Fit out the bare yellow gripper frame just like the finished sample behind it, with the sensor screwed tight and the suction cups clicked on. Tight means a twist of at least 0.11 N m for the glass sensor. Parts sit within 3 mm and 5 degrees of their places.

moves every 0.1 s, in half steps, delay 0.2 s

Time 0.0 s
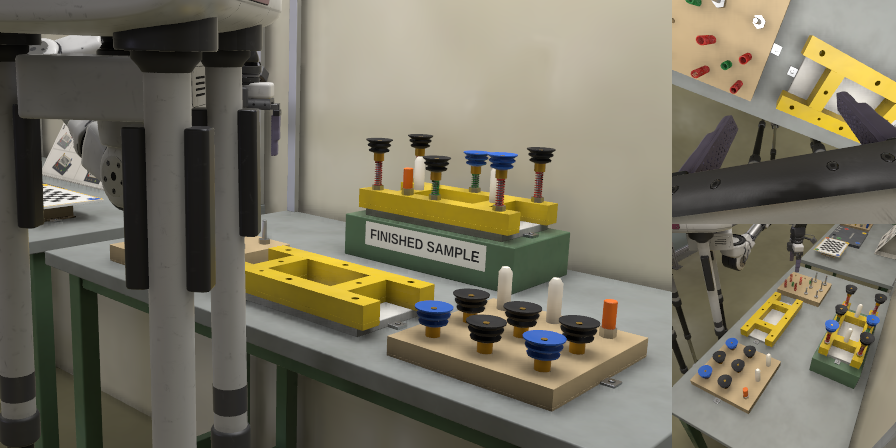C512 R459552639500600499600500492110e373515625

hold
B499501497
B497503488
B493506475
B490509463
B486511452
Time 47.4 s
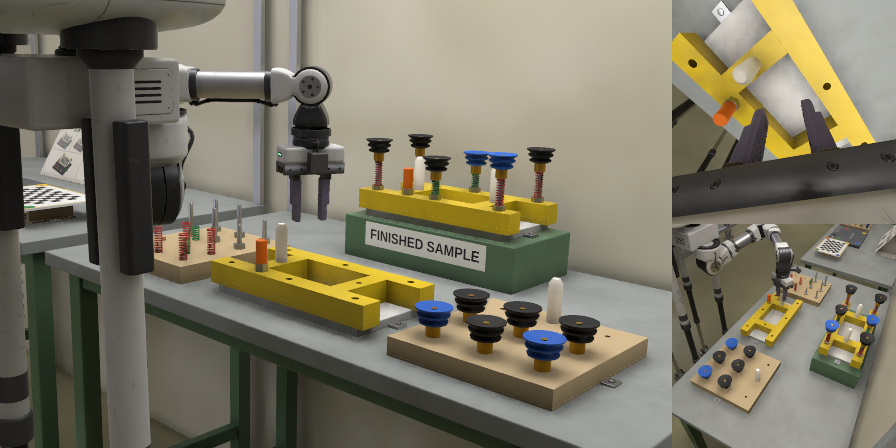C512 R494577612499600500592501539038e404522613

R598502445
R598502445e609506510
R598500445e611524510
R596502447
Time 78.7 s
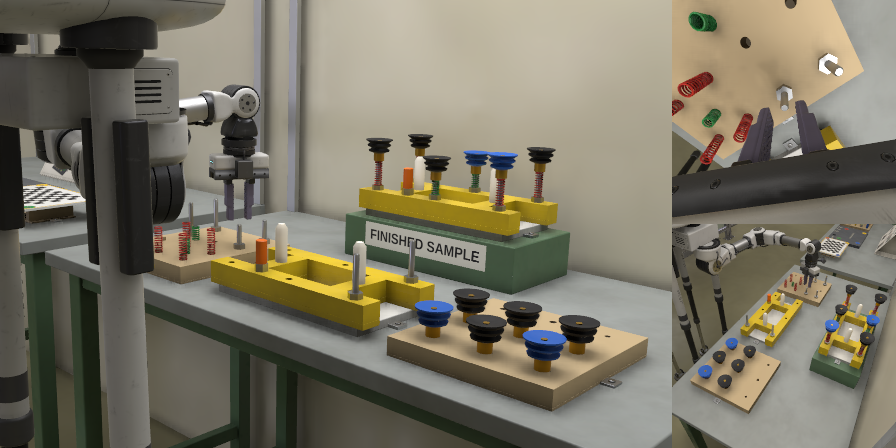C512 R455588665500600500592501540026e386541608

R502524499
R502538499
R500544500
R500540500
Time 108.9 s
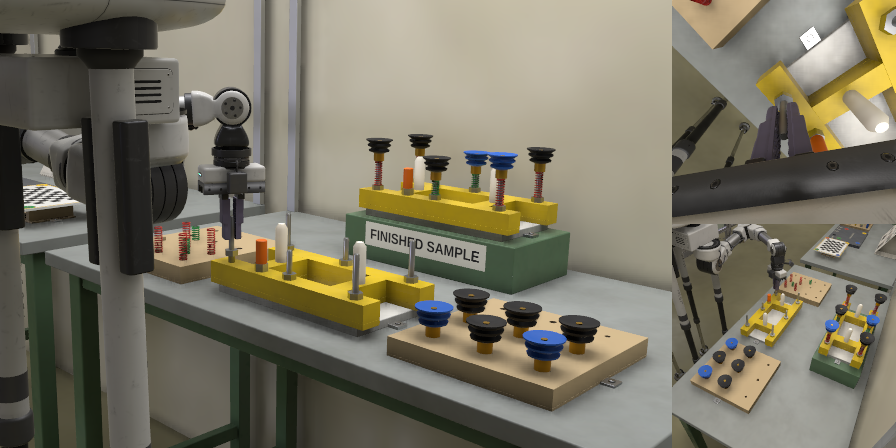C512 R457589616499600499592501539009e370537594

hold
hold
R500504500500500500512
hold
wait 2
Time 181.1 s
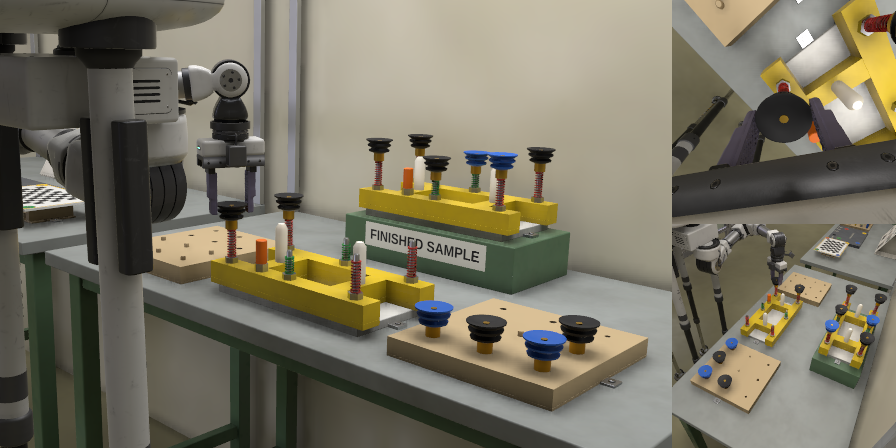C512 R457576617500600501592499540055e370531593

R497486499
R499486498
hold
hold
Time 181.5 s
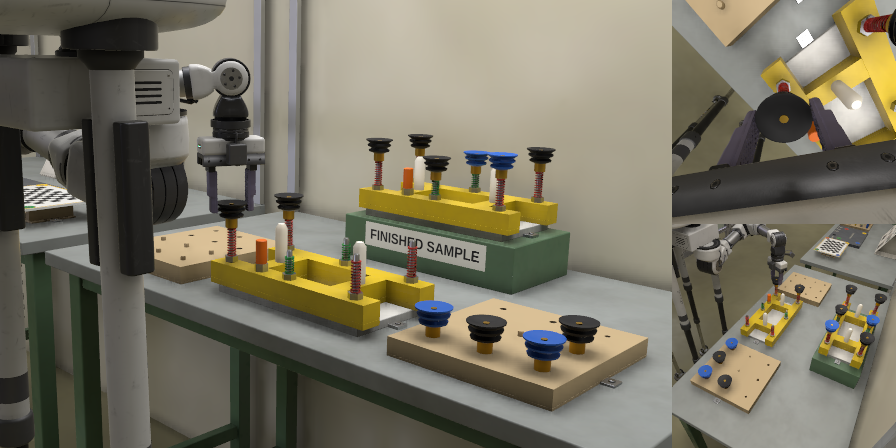C512 R457574617500600500592500539055e371530593

hold
R497506499
R497514499498500501512
hold
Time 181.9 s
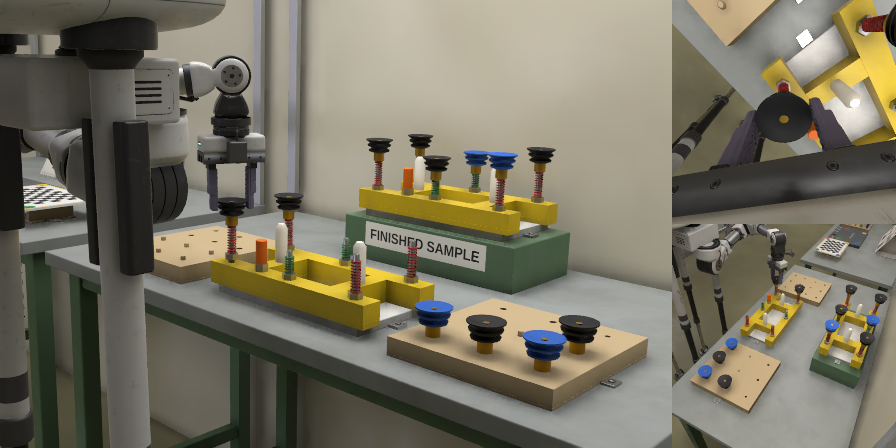C512 R457574617500600500592500539055e371530593

hold
hold
R500502500
hold
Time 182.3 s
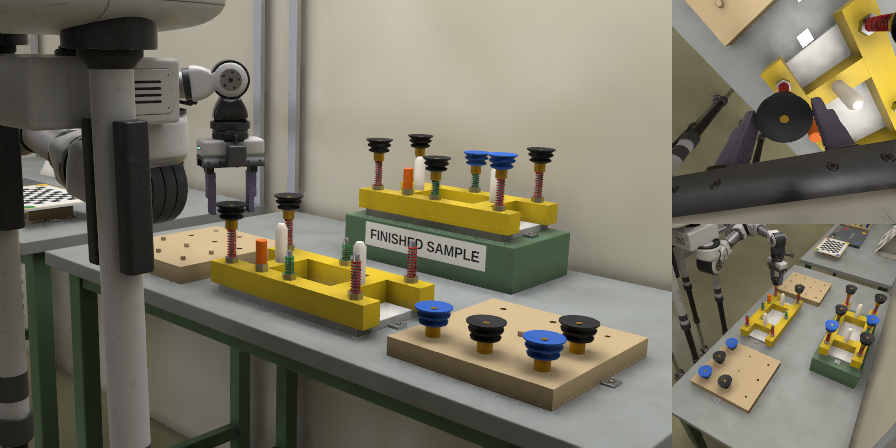C512 R456576617500600500592500539066e370531593

R500498500
R500480500
R504466499500500500507
R516466486
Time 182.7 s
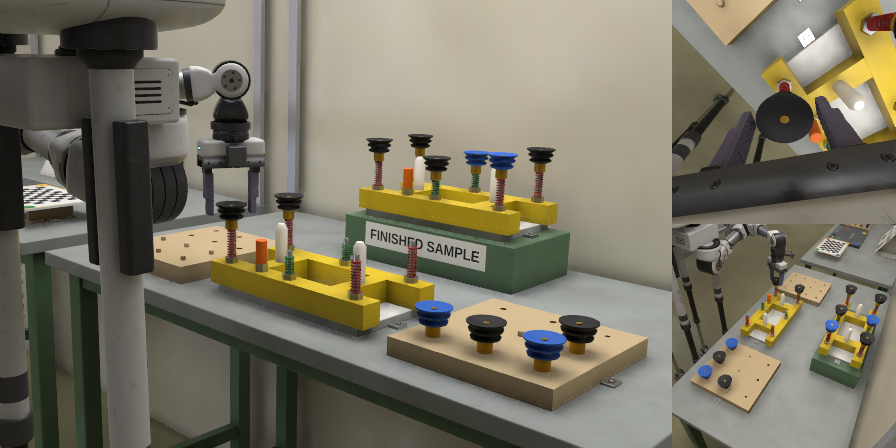C512 R456576616500600499592500540067e370531593

R532474470
R553486449
R569496435
R577504428
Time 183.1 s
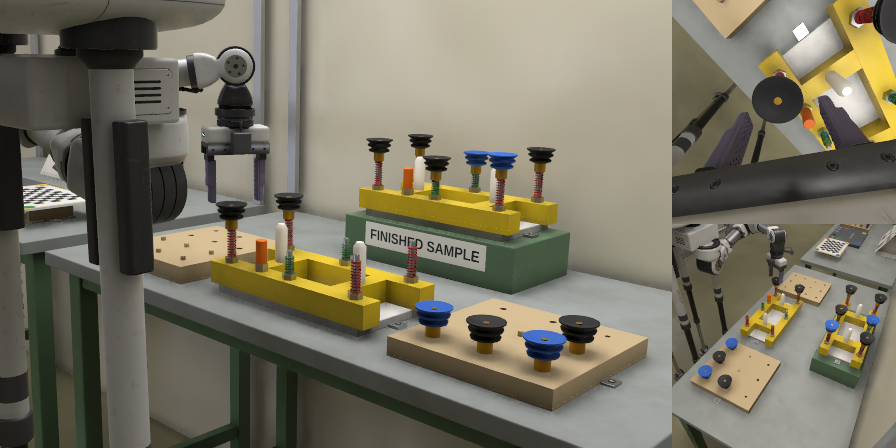C512 R460569614500600499592500540074e373527594

R579506427e573460537
R581508425
R581508425e591482546
R579508426e601500551
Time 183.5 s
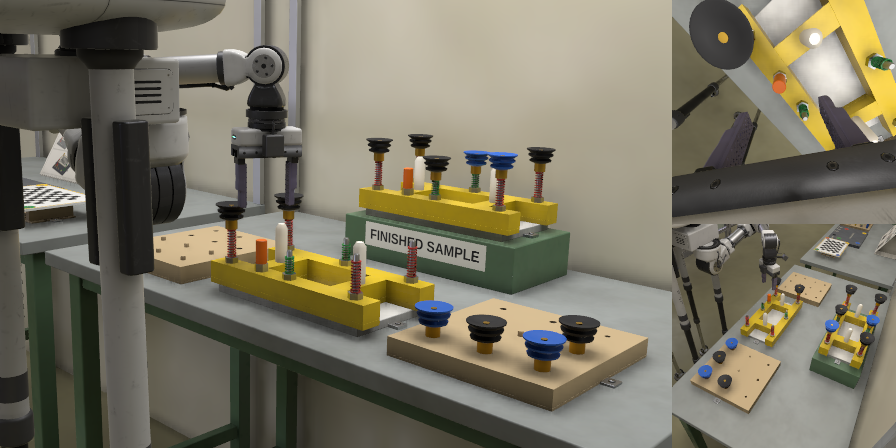C512 R477569598499600500592501540074e390517604

R579508427e607498545
R579508427e617508541
R579506426e621504529
R579508426e626510524
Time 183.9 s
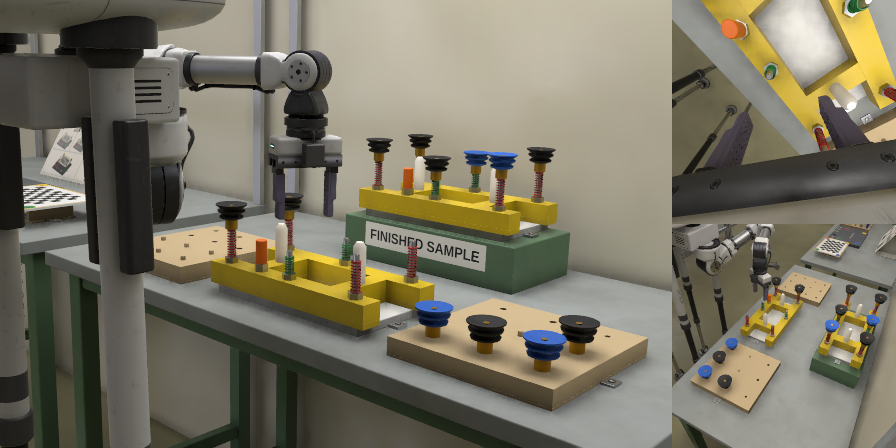C512 R492571585499600500592501540074e406516612

R579506427e629512514
R581508427e626502500
R579508426e626508492
R579510426e626520486
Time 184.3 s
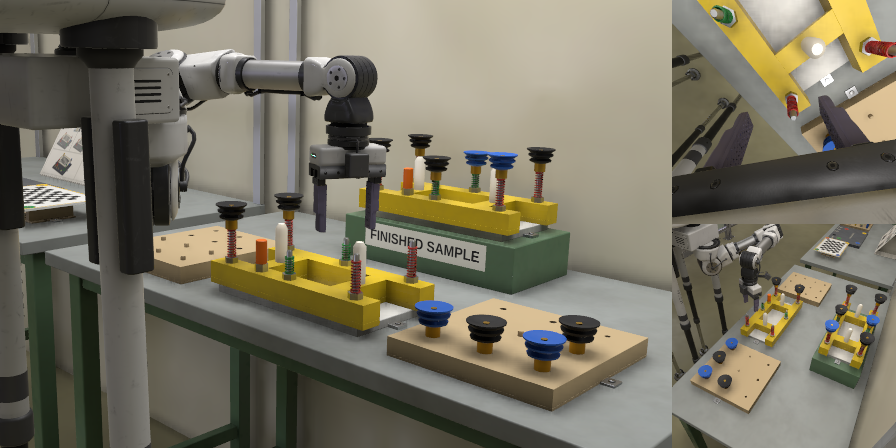C512 R509572570499600500592501540074e433518618

R577514428e618514476
R574528431e606508469
R569540435
R556556448
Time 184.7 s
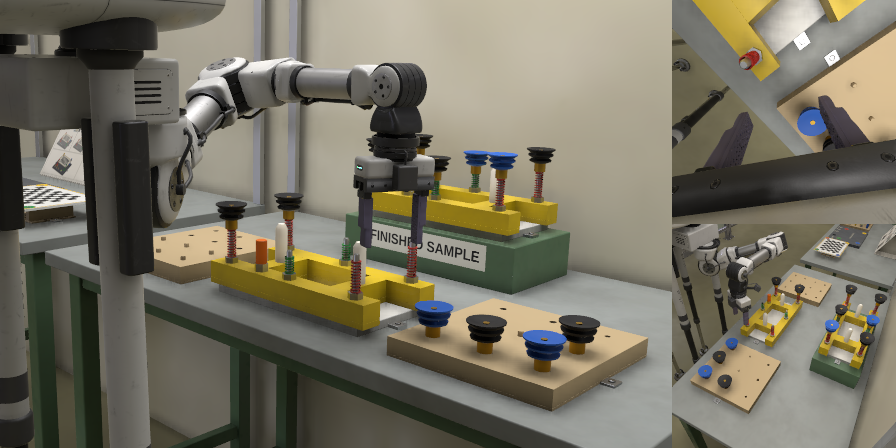C512 R528575553499600500592501540074e465520613

R542564463
R523556480
R510540492
R502520499
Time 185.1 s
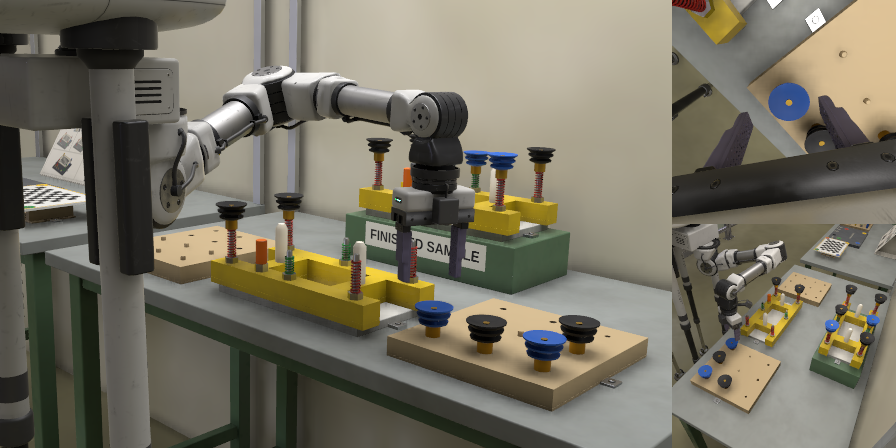C512 R538585544499600500592501540074e477524609

hold
R500500500500498500500
hold
R500500500500500500500
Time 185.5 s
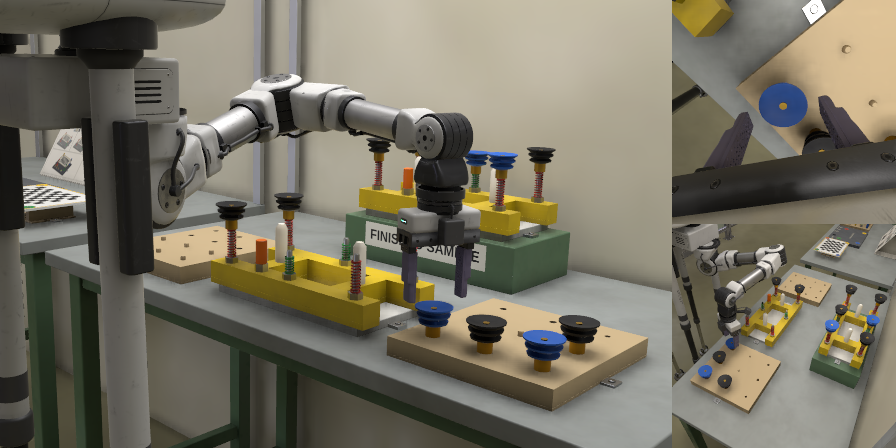C512 R539591543499600500592501540074e479526609

R501502502
R500514500
R498528501
R497532499
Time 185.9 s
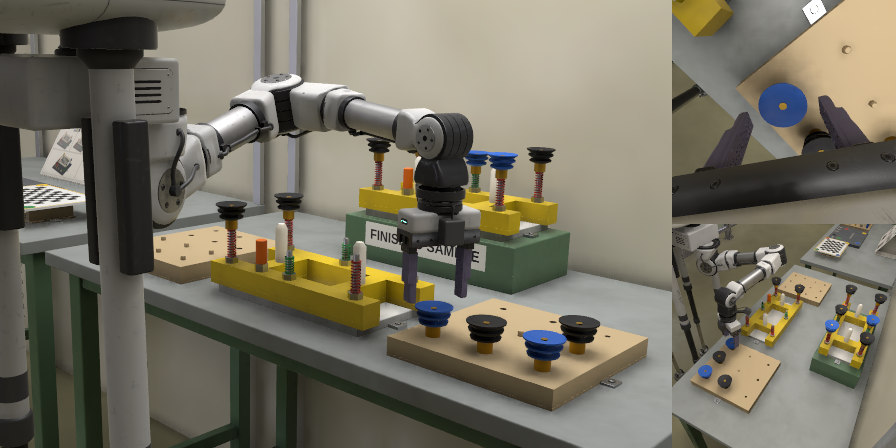C512 R539591543499600500592501540074e479526609

R500528500
R500518500
hold
hold
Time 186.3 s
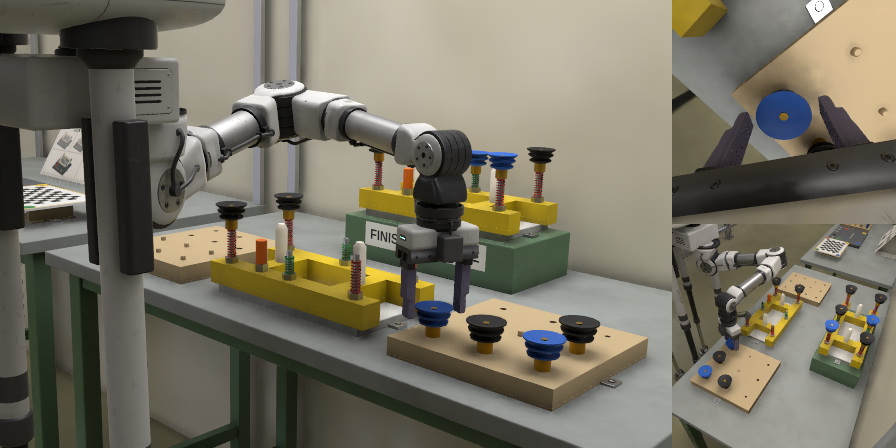C512 R539597543499600500592501540074e479529609

R500498500500500500460
R500500500500500500460
R500500500500500500460
R500500500500500500460
R500500500500500500460
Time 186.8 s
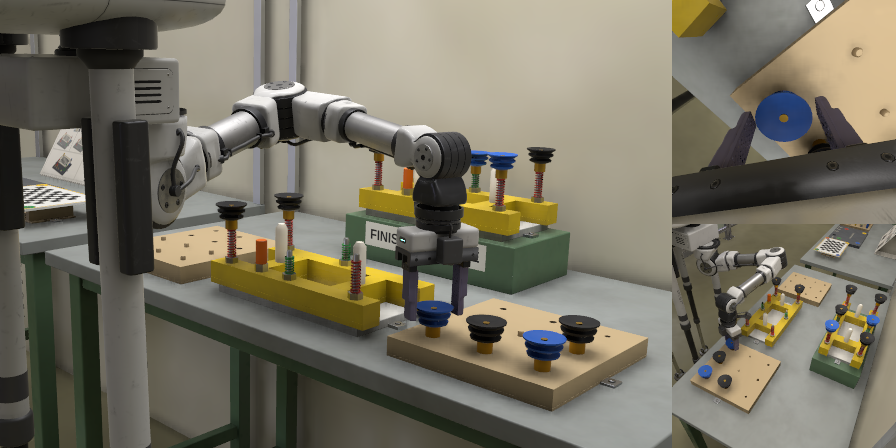C512 R539597543499600500592501540060e479529609

R500500500500500500490
R500498500500500500490
R500480500500500500490
R501458502500500500490
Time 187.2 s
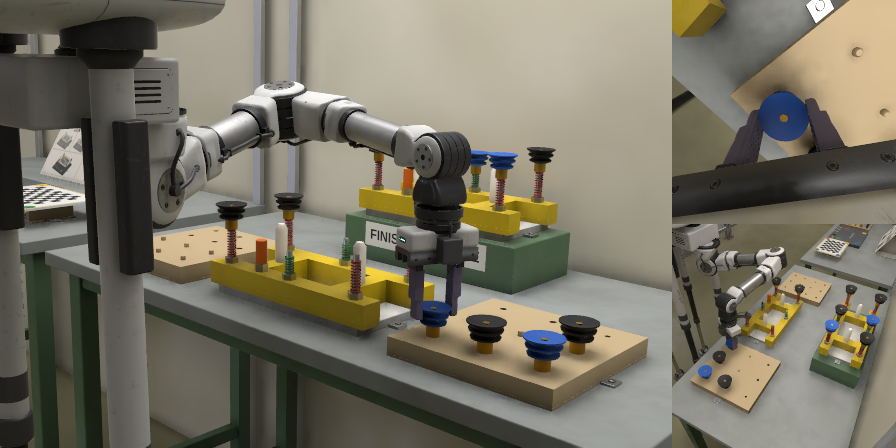C512 R539597543499600500592501540048e479529609

R497428511500500500490
R489410525500500500490
R481408544500500500490
R475420563500500500490
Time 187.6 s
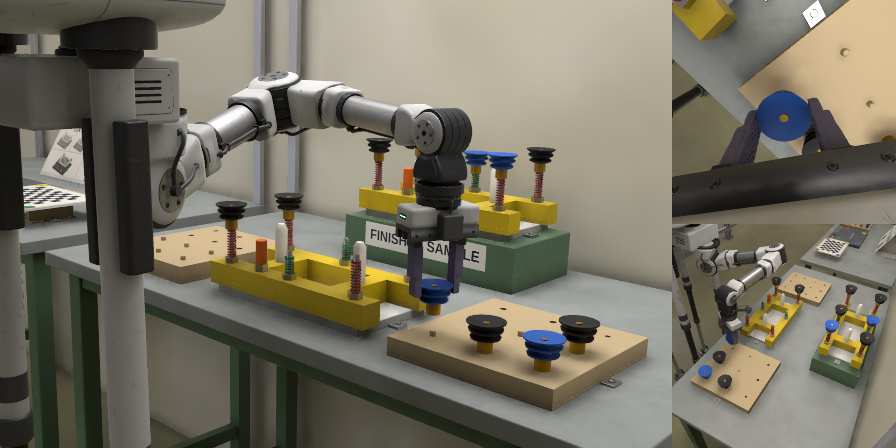C512 R539586544499600500592501540053e477525609

R468442582500500500490
R464464594
R459484600501500502500
R458496602
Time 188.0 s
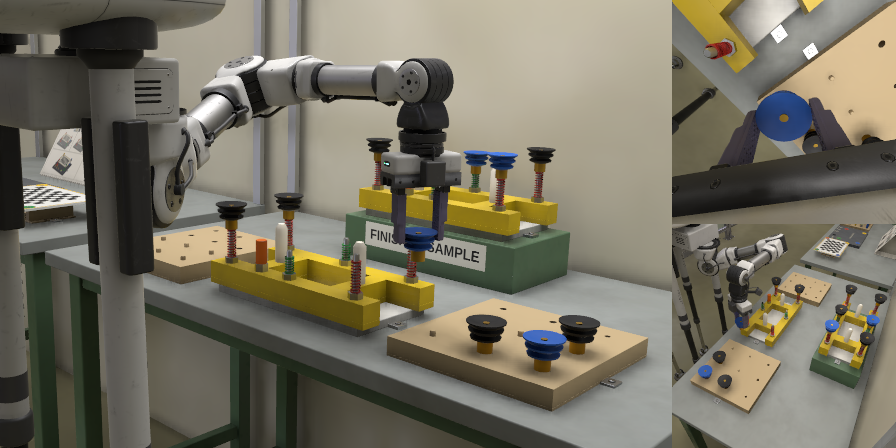C512 R532572558500600500592500540054e464519613

R459502604
R461502604
R459500604
R458500602
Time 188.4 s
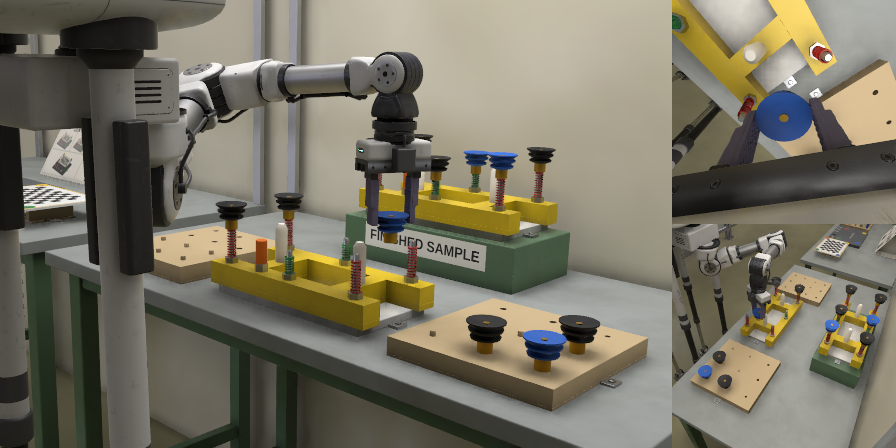C512 R523570579499600499592501540055e446523619

R458506602
R460510602
R464516594
R468522582
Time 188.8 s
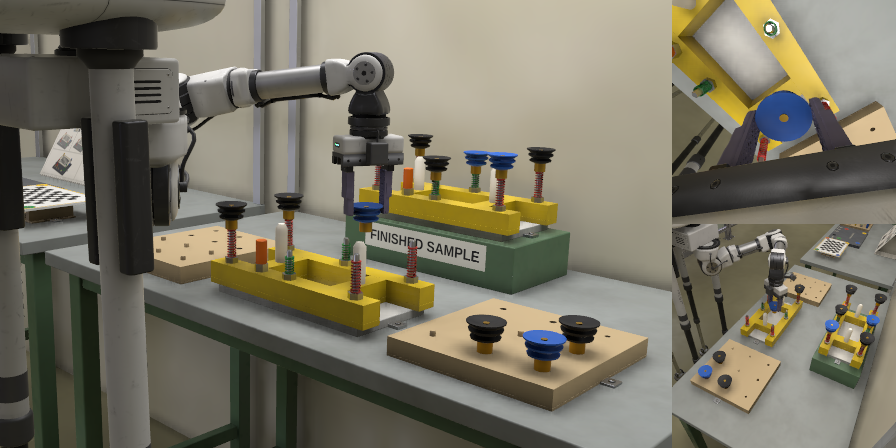C512 R514571601499600499592501540055e430527620

R476524556
R486522534
R494514515
hold
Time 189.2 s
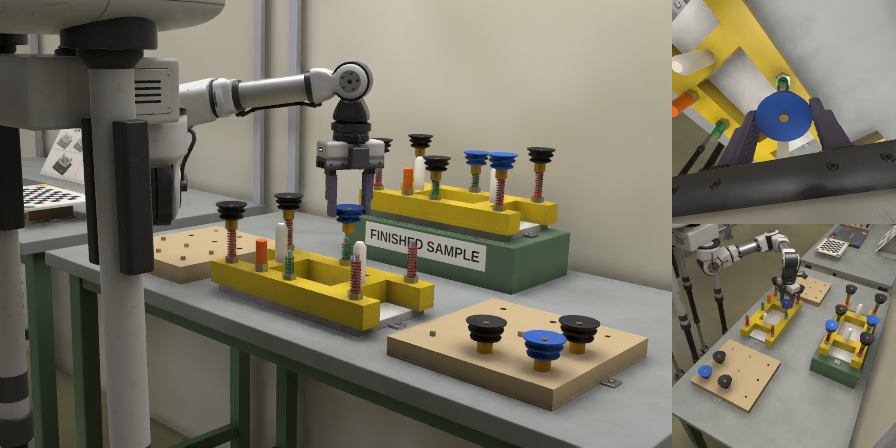C512 R508576615499600499592501540055e420532620

hold
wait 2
R499502498
R500506500
R500510500
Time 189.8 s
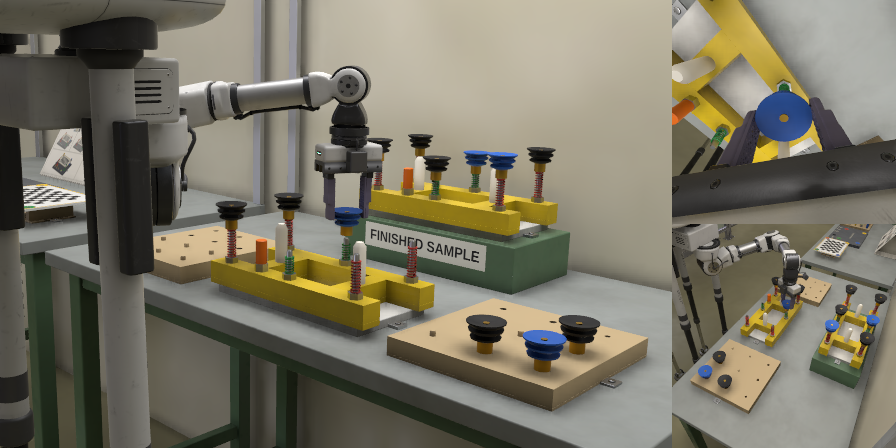C512 R508577617499600500592501540055e419533620

R500514500
R500522500
R500526500
R500524500
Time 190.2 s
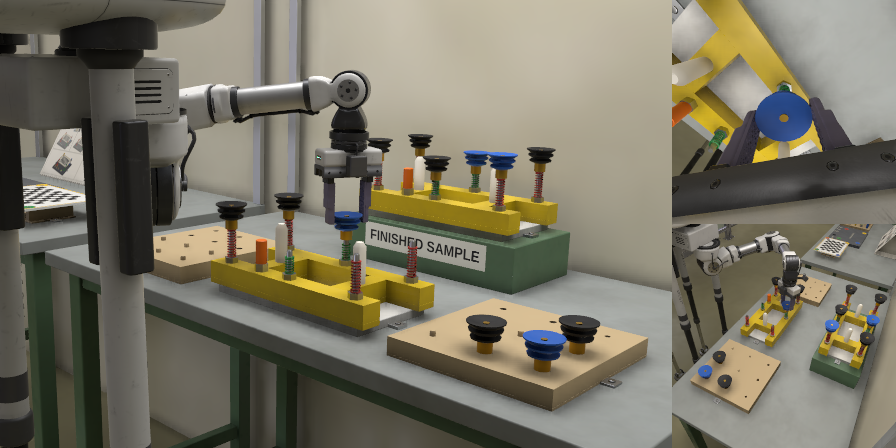C512 R508579616499600500592501540055e419534621

R500526500
R500528500
R500526500
R500516500
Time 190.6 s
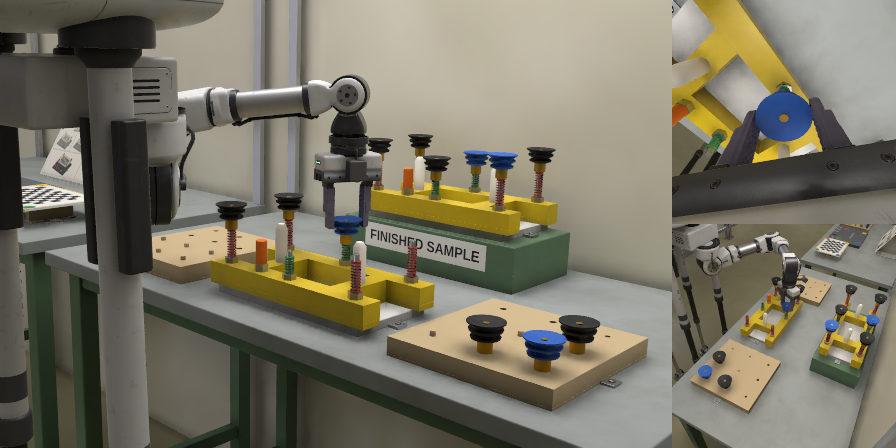C512 R508581616500600500592500540055e419535621

R500504500
R500494500
R500488500
R500486500
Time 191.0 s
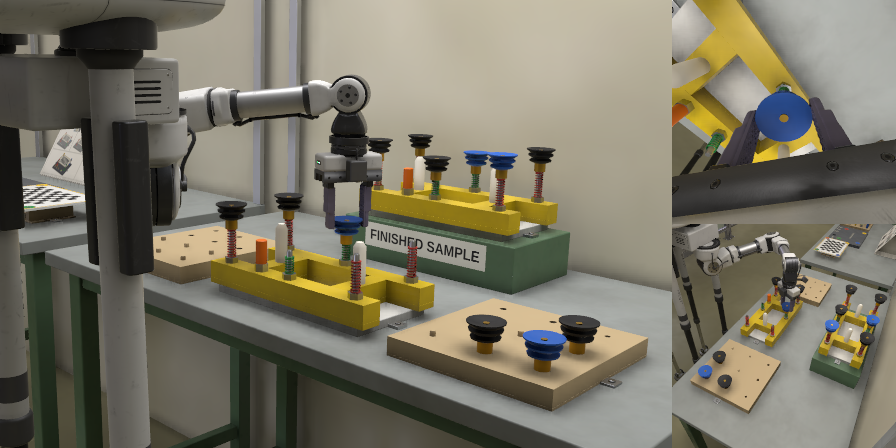C512 R508581616499600500592501540055e419535621

hold
hold
hold
R500508500
R500514500500500500512
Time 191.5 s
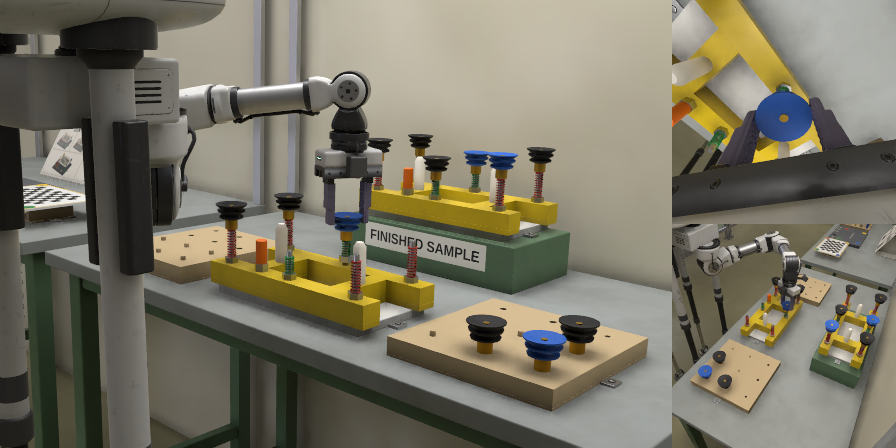C512 R508579616499600500592501540055e419534621

R500512500
hold
hold
R500498500
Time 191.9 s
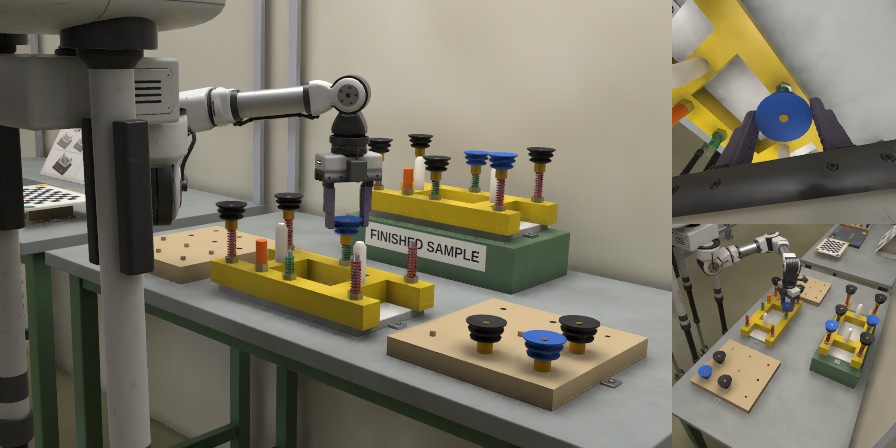C512 R508581616499600500592501540067e419535621

R500480500
R501464497500500500507
R511466477
R524478452
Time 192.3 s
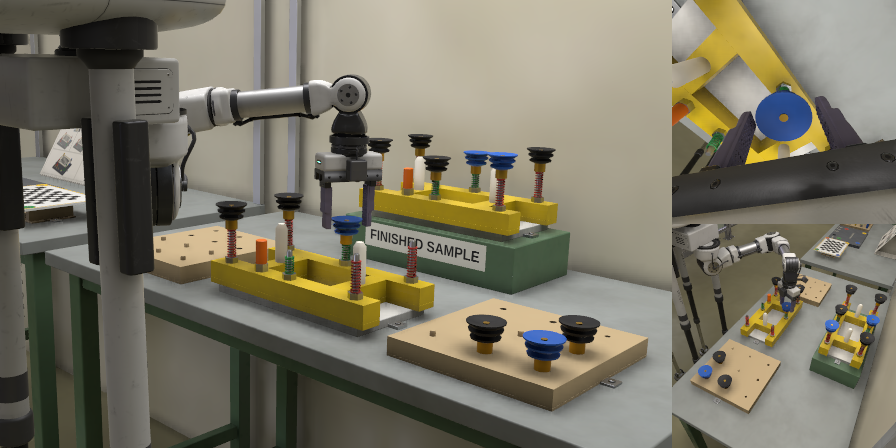C512 R508580616499600500592501540067e419534621

R538492424
R547502407
R551508399
R553510398
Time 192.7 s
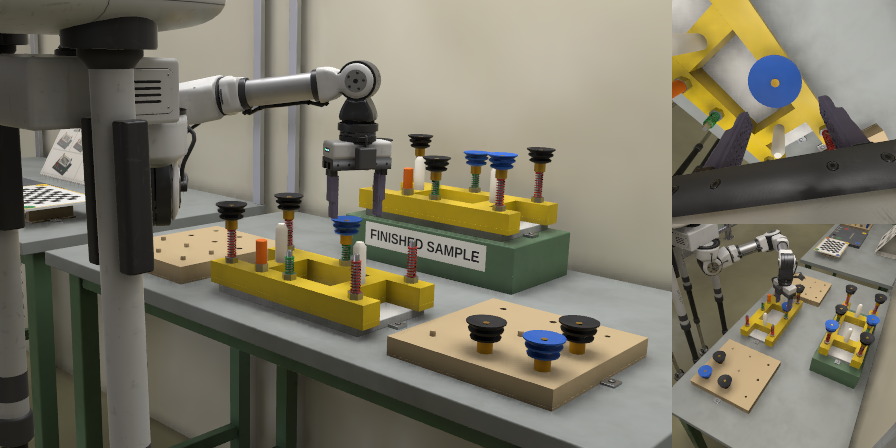C512 R514575605499600500592501540074e429530621

R552512396
R552512396
R551512399
R551512399
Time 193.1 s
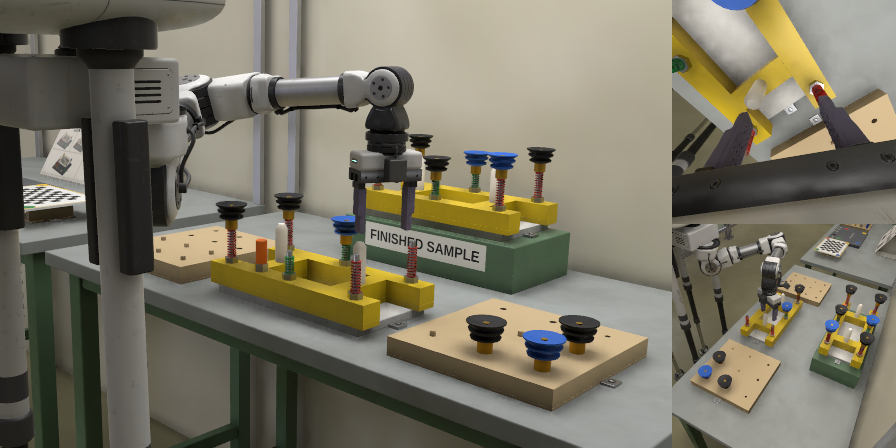C512 R524576586499600500592501540074e441527620

R551512399
R553512398
R553512398e595502462
R551512399
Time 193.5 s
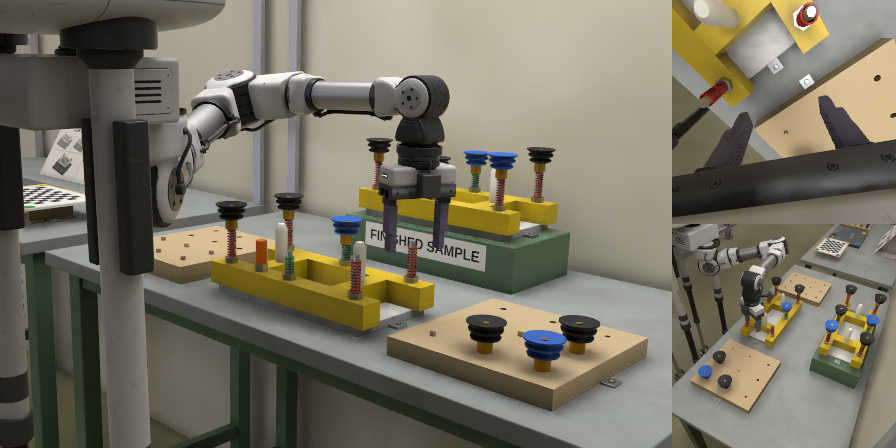C512 R535579565499600500592501540074e461525616

R551516399
R551520399
R546528409
R539534422
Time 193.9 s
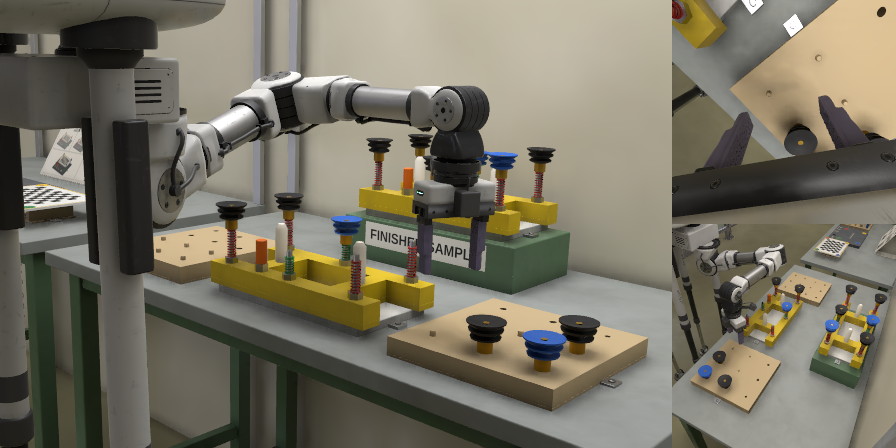C512 R547582542499600500592501540074e486525603

R527534447
R515530470
R505518490
hold
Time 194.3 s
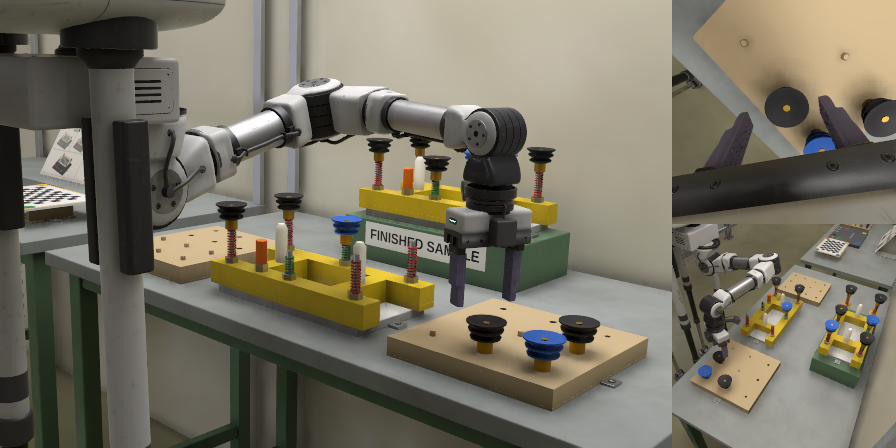C512 R555588528499600500592501540074e496527596

R500500500
hold
hold
hold
hold
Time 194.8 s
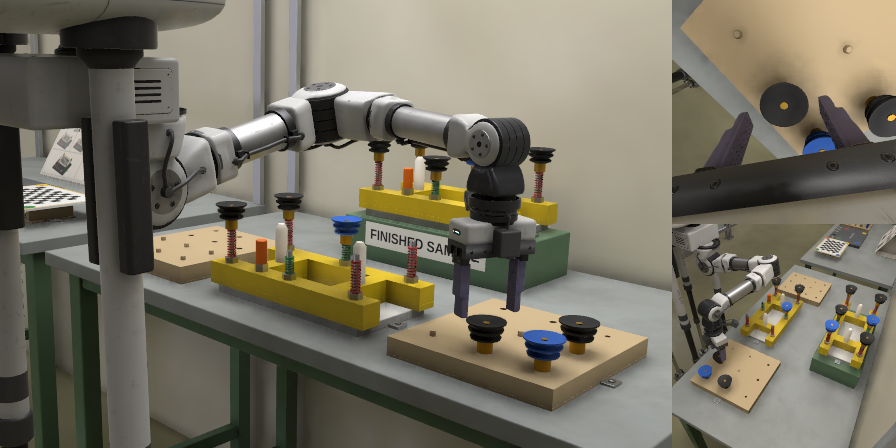C512 R555591527499600500592501540074e497528595

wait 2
R498514501
R498528501
R500534500
R500530500
R499518498
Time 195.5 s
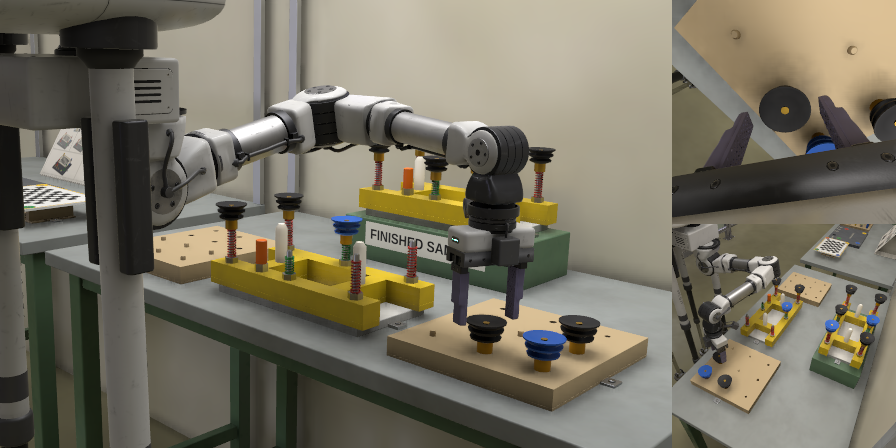C512 R555594527499600500592501540074e497530596

hold
R500500500
R501500502500500500460
R501500502500502500460
R500500500500500500460
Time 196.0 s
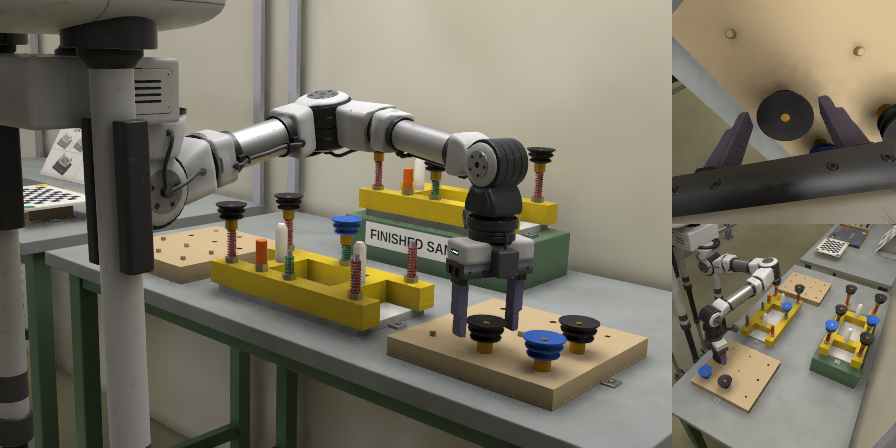C512 R555597527499600500592501540074e498532596

hold
R500500500500500500460
R500500500500500500460
R500496500500500500490
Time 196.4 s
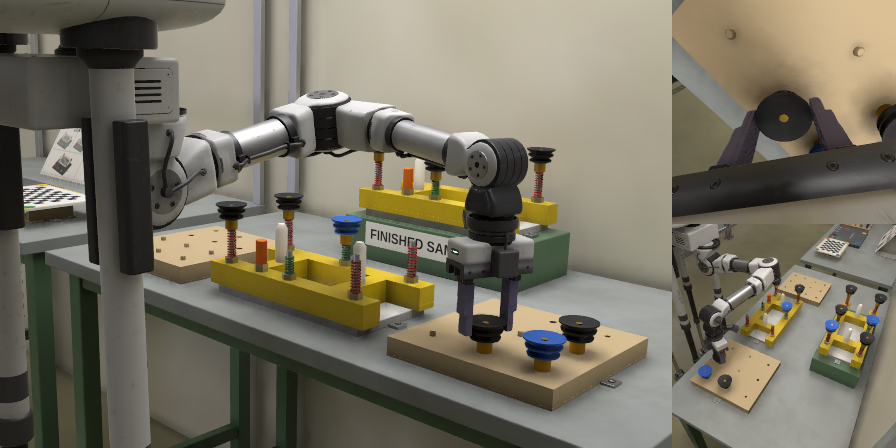C512 R555597527499600500592501540055e498532596

R500480500500500500490
R498454501500500500490
R490424509500500500490
R479406520500500500490
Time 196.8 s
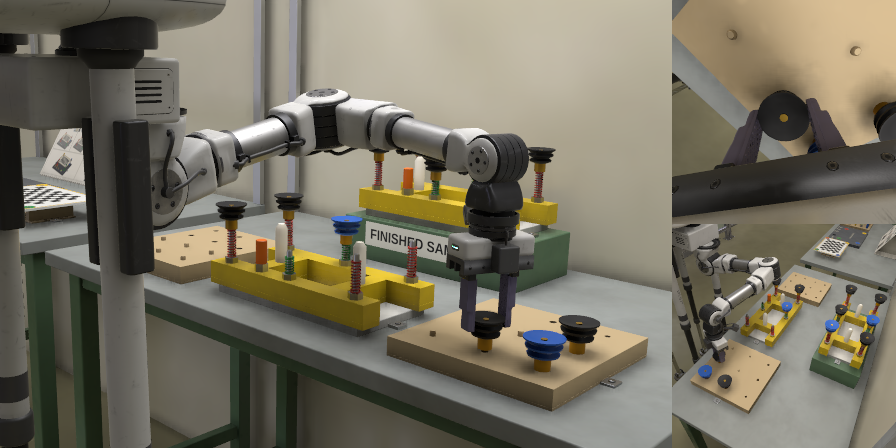C512 R555595527499600500592501540049e498531596

R463404535500500500490
R447416549500500500490
R432442562500500500490
R423466572501500502490
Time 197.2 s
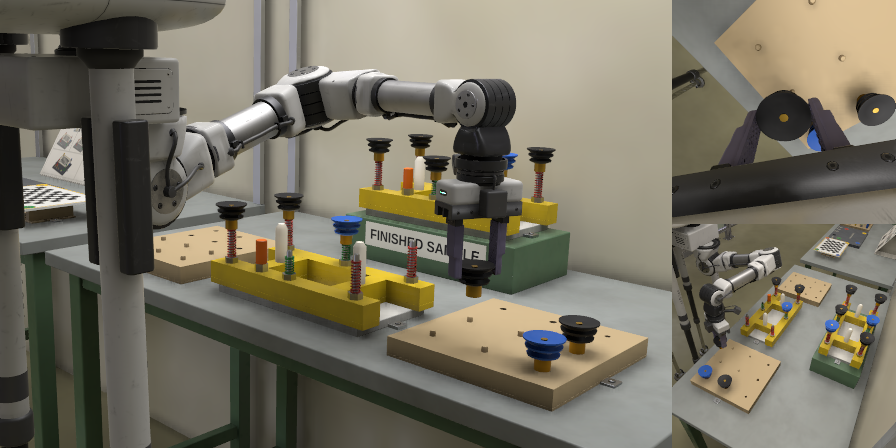C512 R550576532500600500592500540053e491522598

R418486578
R416496578
R415502581
R415502581
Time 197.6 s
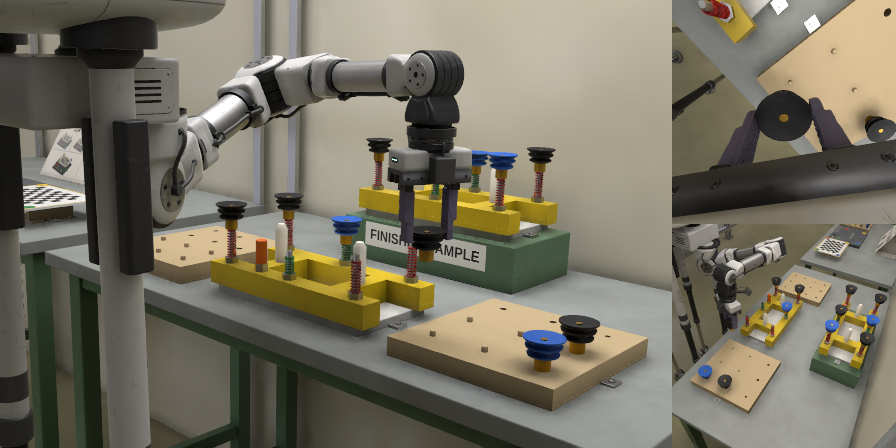C512 R533569547499600500592500540054e473519609

R414504579
R414504579e382536531
R414504579e379536521
R415502581e362506503
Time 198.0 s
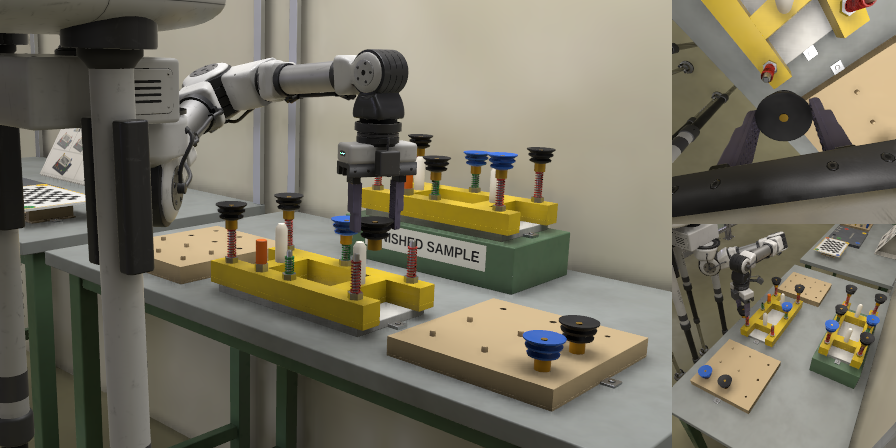C512 R513570565499600500592501540055e443525620

R415506581e360504491
R416510578500500500500e363506480
R423518572e375506472
R433522564e396514471
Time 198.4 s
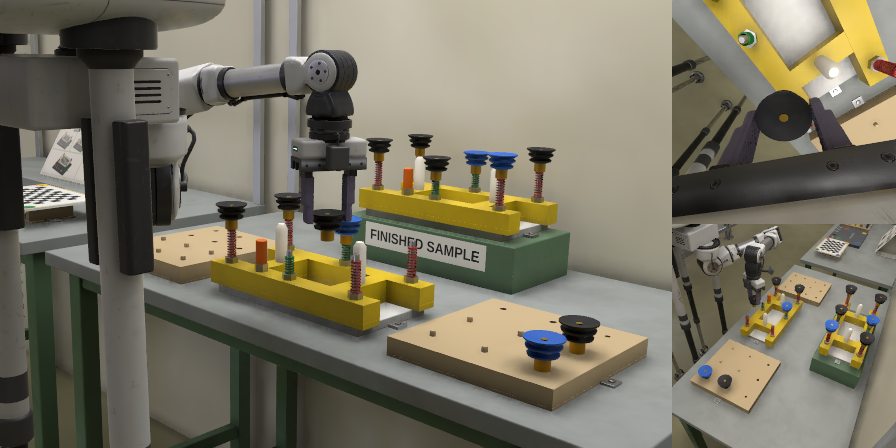C512 R497571579499600500592501540055e421527619

R452526545
R471524526
R489516512
R497506503
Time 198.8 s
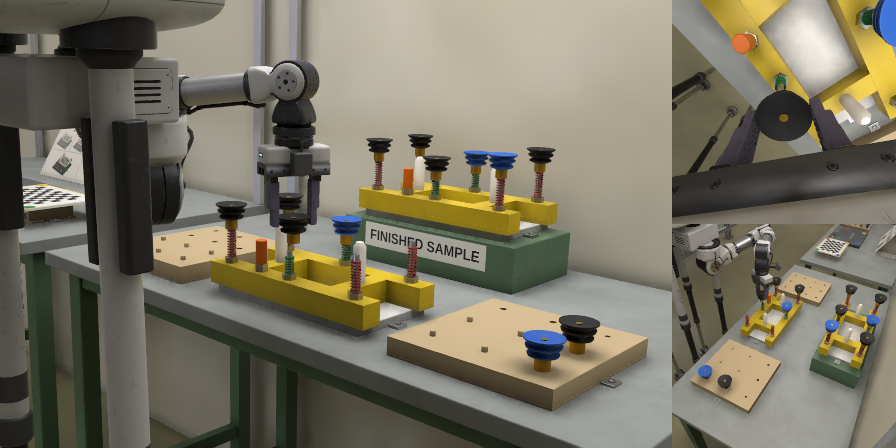C512 R485575590500600499592501540055e400531614

hold
hold
R500502500
R500506500
R500510500
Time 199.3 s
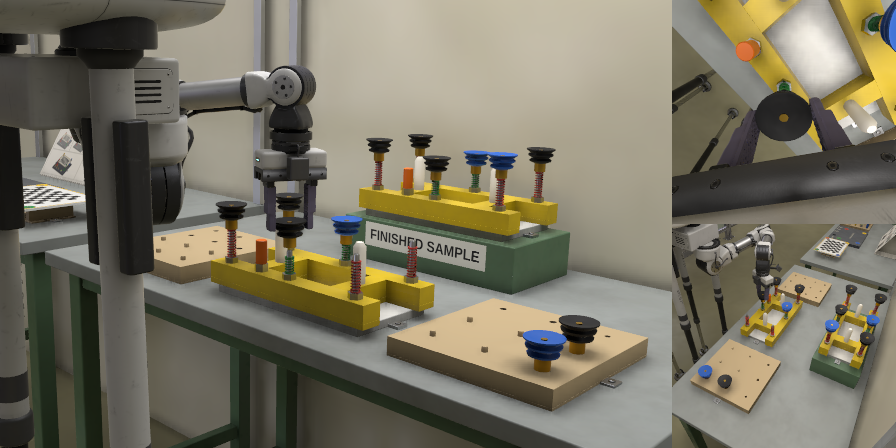C512 R484577591499600499592501540055e398532613

R500514500
R500520500
R500526500
R500524500
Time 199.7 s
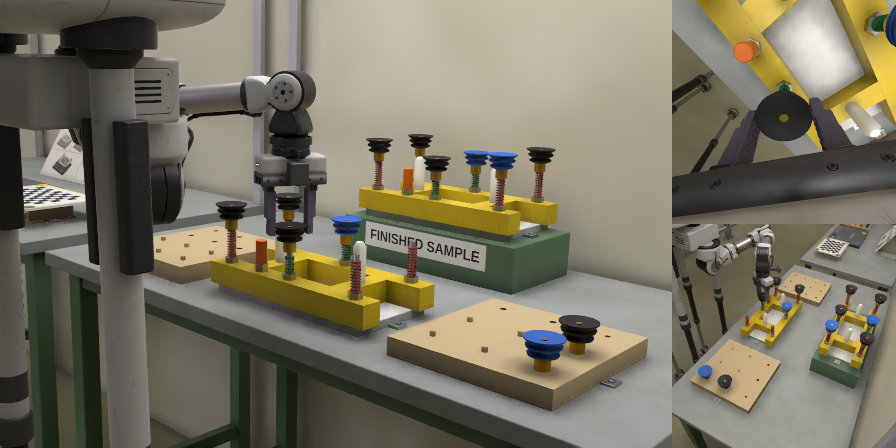C512 R484580591499600499592501540055e398534614

R500526500
hold
hold
R500514500
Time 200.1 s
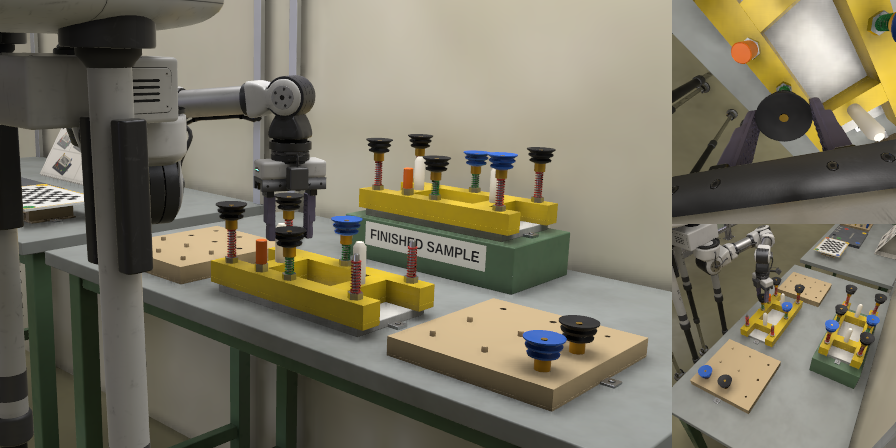C512 R484581591500600500592500540055e397534614

R500502500
R500492500
R500486500
R500486500
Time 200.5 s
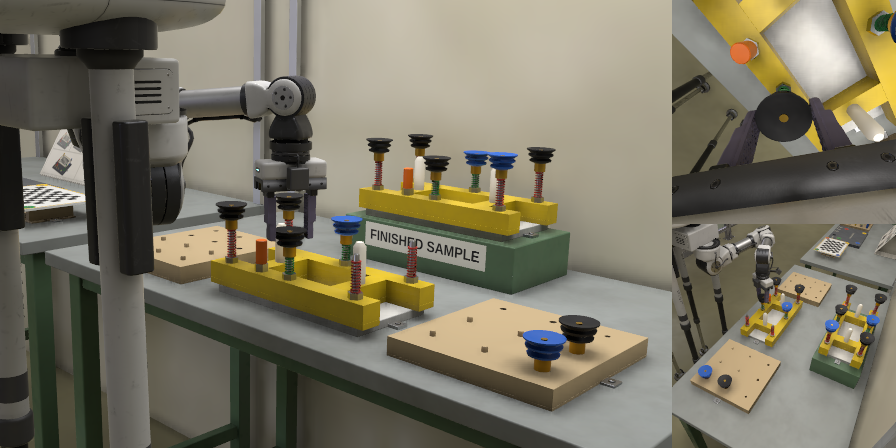C512 R484581591499600499592501540055e397534614

hold
hold
hold
R499508498
R499516498500500500512
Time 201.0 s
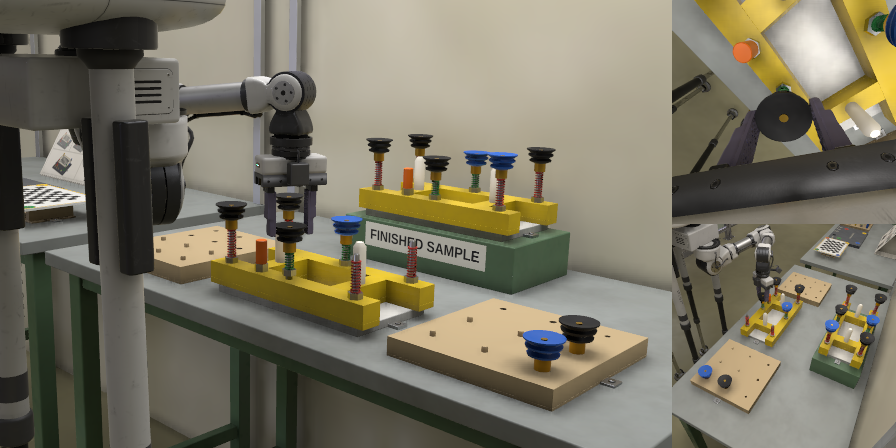C512 R484579591499600499592501540055e398533614

hold
R498504501
hold
hold
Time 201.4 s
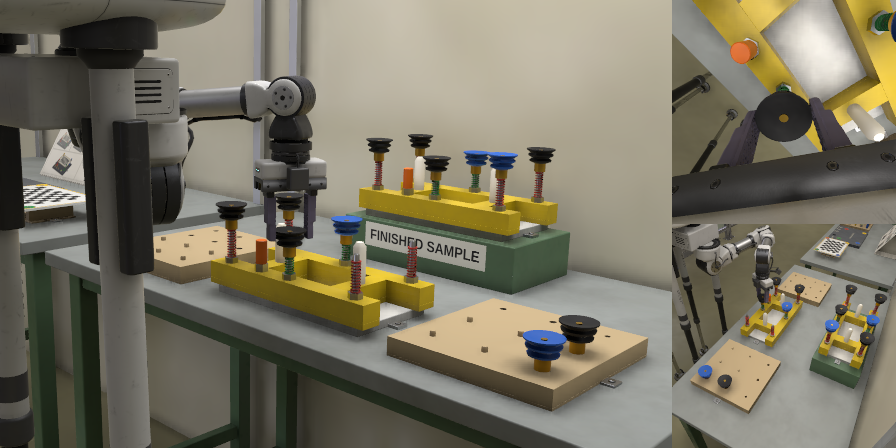C512 R484581591500600500592500540055e397534614

hold
R502496499
R502480499
R504466499500500500507
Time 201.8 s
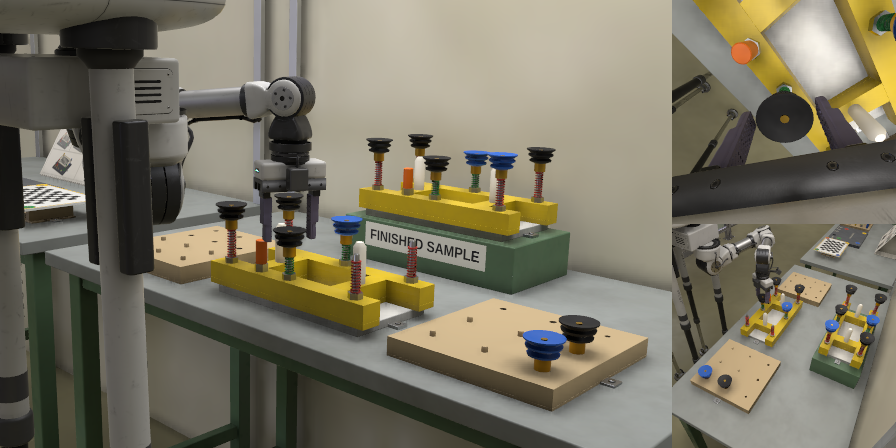C512 R484581591499600499592501540067e397535614

R519466487
R540476474
R567490459
R584500449
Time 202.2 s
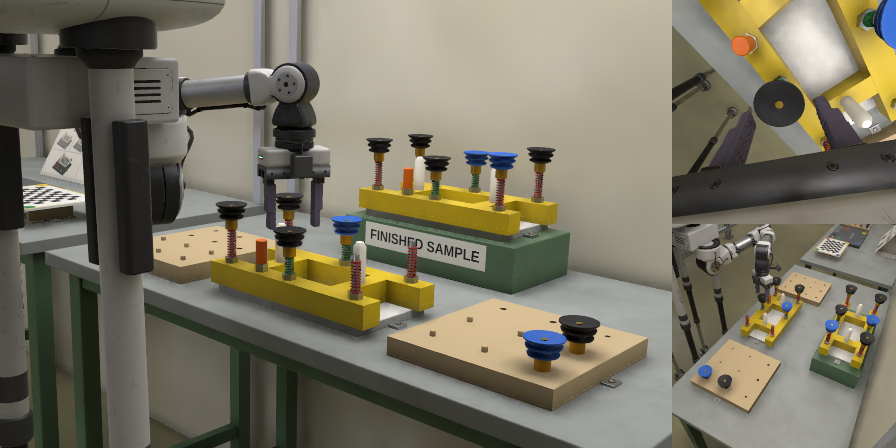C512 R488575588499600499592501540073e403530615

R594506441
R594508441
R594508440
R594508441
